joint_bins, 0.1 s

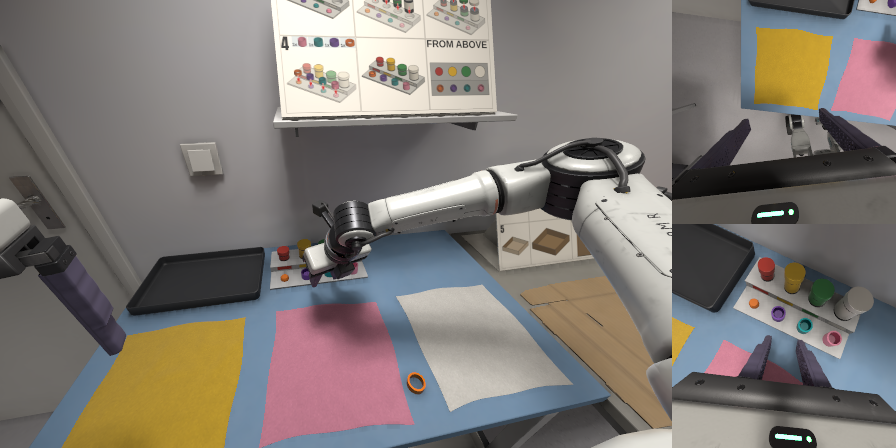R joints 105 43 -116 108 -113 59 70, 562 -195 57, 48 2 -87, 5 -100 0, 46. L joints 123 45 -98 107 -63 98 -117, 398 189 240, 0 0 -100, 0 -100 0, 128. Torso joints 298. Base. Head -25 32. Camera 151 -37 489, 77 -36 -53, -42 -91 0

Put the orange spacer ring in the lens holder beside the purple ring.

130 140 127 139 130 125 112 92 128 128 128 128 128 128 128 255 128 128 128 128 128 128
